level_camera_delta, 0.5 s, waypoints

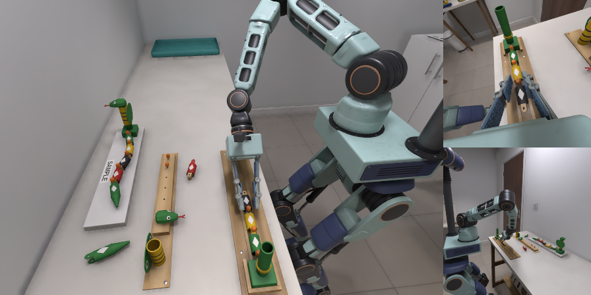R 69 526 411, 7 67 -74, -100 0 -10, 28. Base. Camera 589, -1 63 77, 100 1 0

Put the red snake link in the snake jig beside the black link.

R488475512515475504524 B500500500
